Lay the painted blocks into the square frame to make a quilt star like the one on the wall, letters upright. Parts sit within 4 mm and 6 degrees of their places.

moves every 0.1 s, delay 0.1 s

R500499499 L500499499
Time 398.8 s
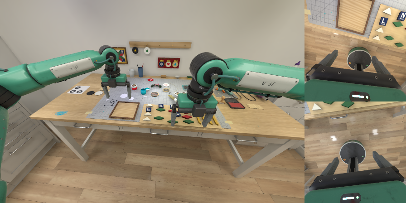C537 R535578316500600499600500495110e625537303 L454583366499600499600501495110e377540314

B503497500
B509490500
B518480500
B527470500
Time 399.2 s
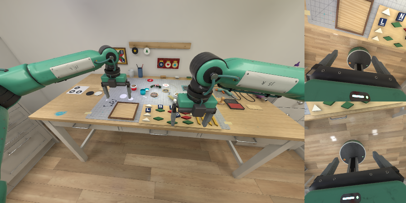C537 R535578316500600500600500495110e626537304 L454583367500600500600500495110e379540316

B534462500
B539457500
B541454500
B542453500
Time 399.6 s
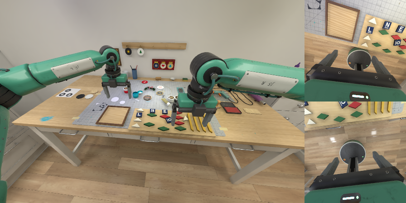C537 R535578316500600499600500495110e625537303 L454583367499600499600501495110e378540314

B540456500
B536461500
B531466500
B523474500
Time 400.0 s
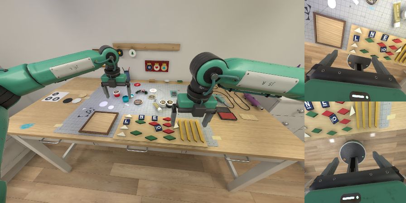C537 R534578315499600499600501495110e624537302 L453583366499600499600501495110e377540314

B514484500
hold
hold
hold
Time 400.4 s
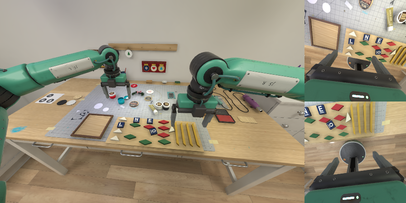C537 R534578315499600499600500495110e624537303 L453583366499600499600501495110e377540314

hold
hold
hold
hold
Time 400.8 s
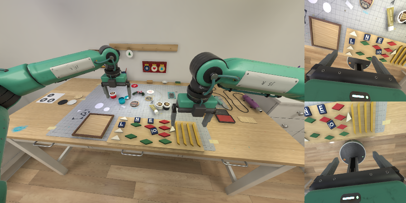C537 R534578316500600499600500495110e624537303 L454583366499600499600501495110e377540314

hold
hold
hold
R503500499 L503500499500500500460
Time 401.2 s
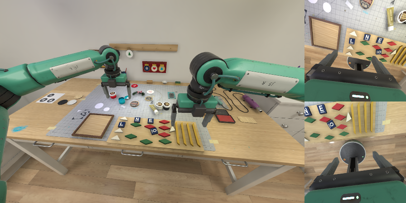C537 R535578316500600499600500495110e625537303 L454583366499600499600501495110e377540314

R507499499 L507502497500500500460
R517499498 L517507495500500500460
R530499498 L527512492500501500460
R545499498 L540518489500501500460
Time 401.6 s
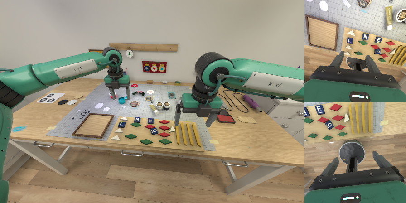C537 R542578315500600499600500495110e631539298 L461586365500600499600500494047e381541317

R556499497e541514456 L549522488501501500474
R563500497e541515448 L554525487
R565499497e537517445 L555526486500501500500
R564499497e532517444 L554527486
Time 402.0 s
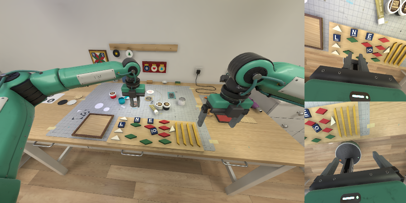C537 R568578314499600499600501495110e648546276 L482597359499600500600501493021e395544326

R564499498 L552528487500501499500
R565499498 L553528487500502499500
R564498498 L553527486e546511514
R564498498 L554528486
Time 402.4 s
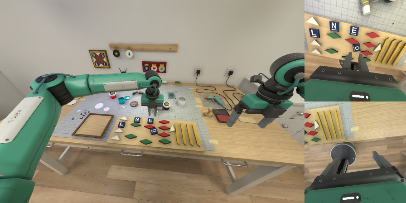C537 R596578313499600499600501495110e658554251 L506609354499600499600501491021e415549333

R564498498 L553529486501501500500
R562499498 L551529487
R558499498 L548529488501501499500
R547498499 L541525489
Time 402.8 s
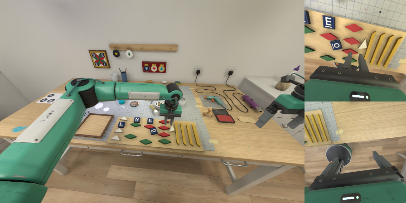C537 R623578311498600499600502495110e660558234 L528622348499600500599501490021e436556336

R535498499 L532519491500501499500
R520498500 L519512494
R508498500 L508506497
R501498500
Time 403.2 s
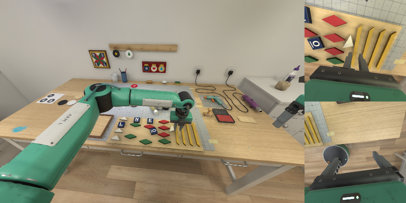C537 R633578311499600499600501495110e660559230 L538629345499600500599501489021e446560335

R499498499500500499500 L499500500
R499499499
hold
hold
hold
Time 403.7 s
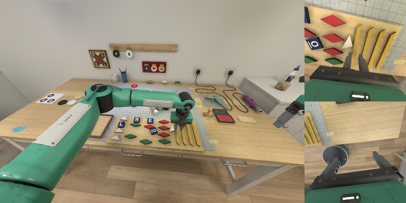C537 R634578311499600499600501495110e660559230 L538629346500600500599500489021e446560335

R498498499 L498498498
R497497498
L498498498
hold
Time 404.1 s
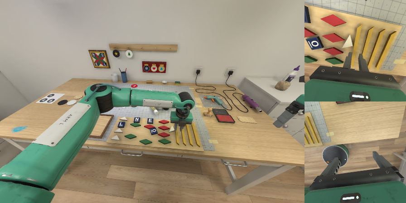C537 R633578311500600499600500495110e660559230 L538629345500600500599500489021e446560335

R499499499
hold
L499502501
L499506503
L498509504501501500500
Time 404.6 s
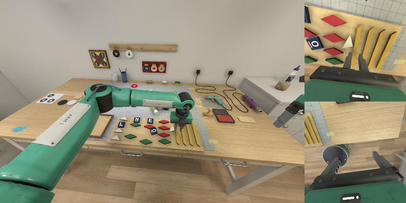C537 R633578311499600499600500495110e660559230 L538630346500600500599500489021e446561336

L498510505
L499508504
hold
hold
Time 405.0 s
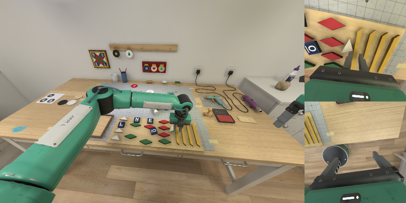C537 R633578311499600499600500495110e660559230 L538634348500600501599501488021e446563335

hold
L499503499
L498508499
L498509499500500501500
L499507499
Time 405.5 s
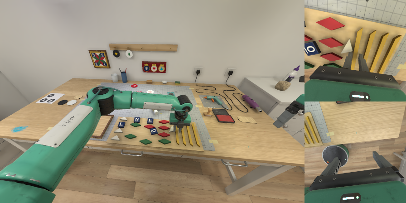C537 R633578311499600499600500495110e660559230 L537636348499600501599501488021e446564335

L500504499
L499504499500500499487
hold
hold
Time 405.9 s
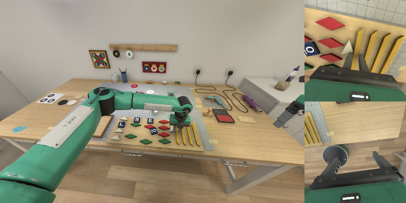C537 R634578311500600499600500495110e660559231 L537636348499600501599501488010e447564336

hold
L500504499500500500500
hold
hold
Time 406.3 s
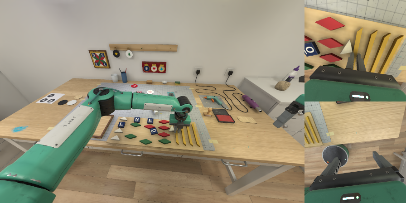C537 R634578311499600499600500495110e660559231 L538636348499600501599502488009e447564336

hold
L499502499
L499499499500500499512
L499496499
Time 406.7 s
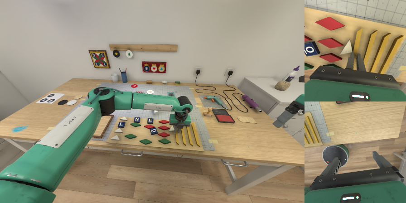C537 R634578311499600499600500495110e660559231 L538636348499600501599501488009e447564336

L498495498
L497495498
L497497499499500500500
hold
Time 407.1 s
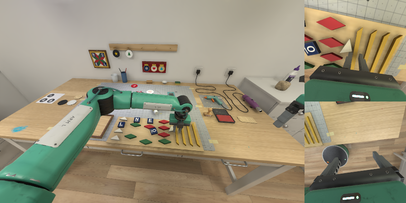C537 R633578311499600499600500495110e660559230 L537635348499600501599501488021e446563335

hold
hold
hold
L499497496
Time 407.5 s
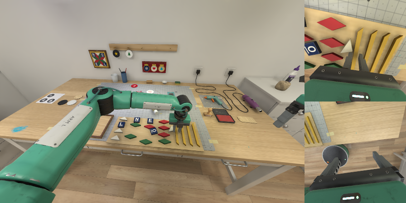C537 R633578311499600499600500495110e660559230 L537635348499600500599501488021e446564335

L499495494
L499495493501500499500
L499498493
hold
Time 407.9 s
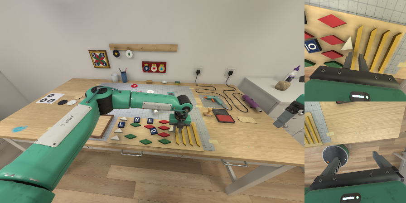C537 R633578311499600499600500495110e660559230 L537633345500600501599500488021e445563336

L499499498
hold
hold
L499504499500500501500
L499508499
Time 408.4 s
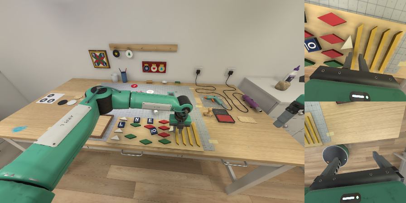C537 R634578311499600499600500495110e660559230 L537634345499600501599501488021e445563336

L499509499
L499507500
hold
L499500499
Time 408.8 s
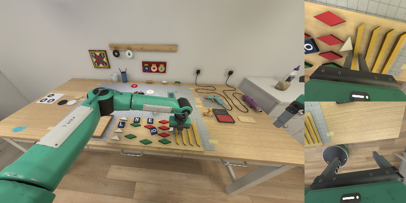C537 R633578311499600499600500495110e660559230 L537637345499600501599501488021e446565335

L499499499500500500488
hold
hold
hold
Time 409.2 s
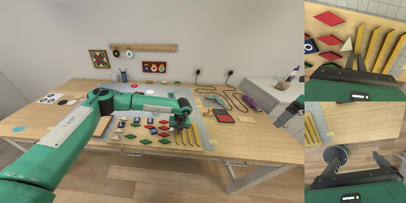C537 R633578311499600499600500495110e660559230 L537638345499600501599501488013e446565335

hold
L499499499500500499496
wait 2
L499493499
L498486499
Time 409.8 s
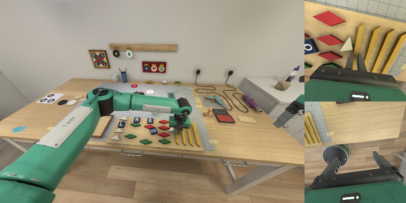C537 R633578311499600499600500495110e660559230 L537637345499600500599501488012e445565335

L496479499
L491476500
L479478502500499500500
L465483503500498500500
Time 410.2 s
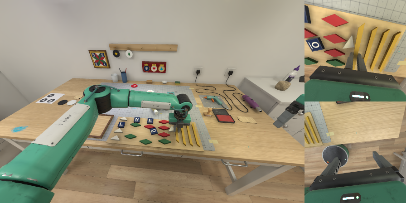C537 R633578311499600499600501495110e660559230 L534629345500600501599501488012e440559336

L449491506500497500500
L437496508500496500500
L431499508500496500500e438495491
Re500500502 L430500508500496501500e440495487
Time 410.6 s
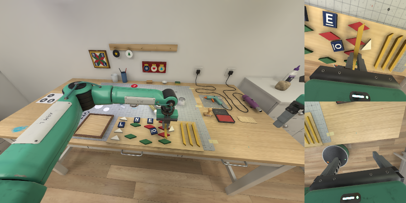C537 R633578311499600499600501495110e660559231 L512625349500600501600500494012e416557334

L431499508499496501500e440497483
L431499508499496500500
L430500508500496500500
L430499509500496501500
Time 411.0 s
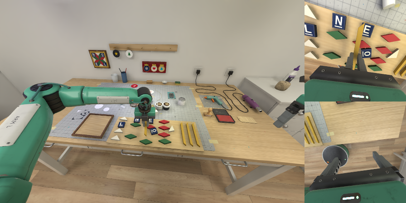C537 R634578311499600499600501495110e660559230 L482626353500600500600500499012e390556325

L430499509500496501500
L430500508500496500500e454498467
L431500508500496500500
L431500509500495500500
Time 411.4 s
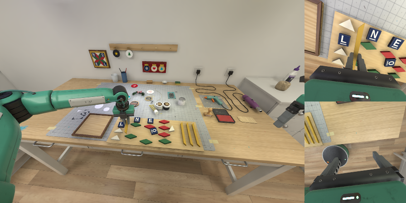C537 R634578311499600499600501495110e660559230 L452625358500600500600500505012e369556311

L432502509500495500500
L434503508500496501500
L445504506500497501500
L457504504e485500480
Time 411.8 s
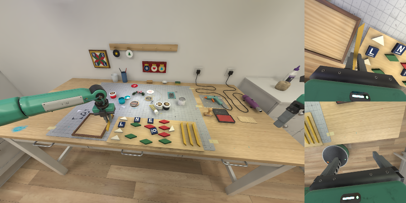C537 R634577311499600499600500495110e661559231 L424626362500600500599500512012e356558297

Re500499502 L474502503500499500500
L487500501500499500500
L496500500
hold
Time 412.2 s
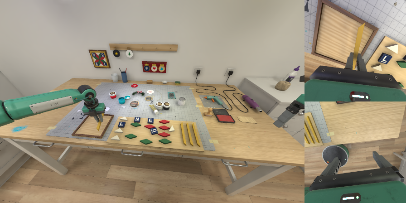C537 R634578311500600499600500495110e661559230 L414628363500600500599500513012e354557294

hold
hold
hold
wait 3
L500508497
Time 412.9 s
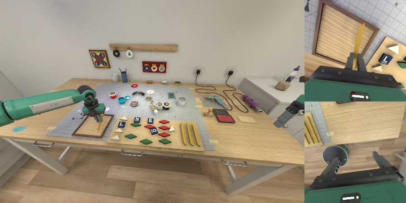C537 R634578311500600499600500495110e661559230 L414628363500600500599500513012e354557294

L500517495
L500517496
L499511498
L500508499
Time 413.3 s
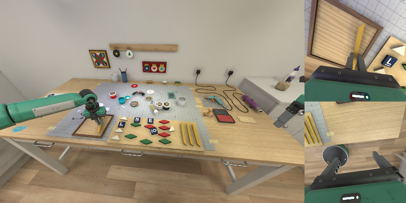C537 R634578311500600499600500495110e661559230 L414634362500600500599500513012e354560294

L501508499500501500500
L505505499500506500500
L508503499500512500500
L510501499501514500500
